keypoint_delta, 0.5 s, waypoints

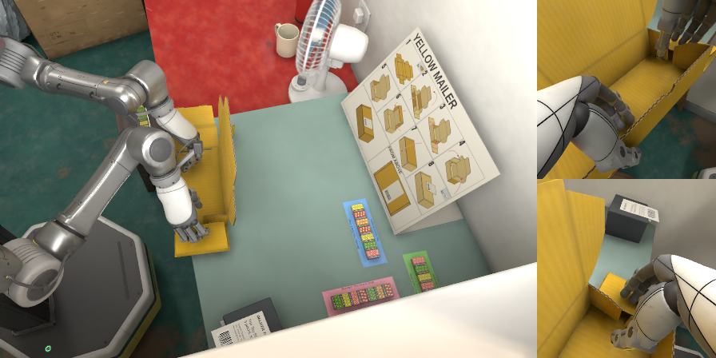R -124 990 405, 25 95 16, 17 12 -98, 49, tips 13 18 134, 25 84 136, 6 84 135, -11 85 131. L -202 1020 573, -23 93 -28, -95 -15 27, 35, tips 14 -22 134, 25 -75 136, 6 -73 133, -11 -68 129. Base. Camera 1823, 3 89 46, 100 -4 0

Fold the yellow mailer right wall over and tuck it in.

R501512499505501483499497513t502508500i500491500m500491500r500492500 L499511501490495499499499497t500498500i500501500m500495502r500496502 B500500500
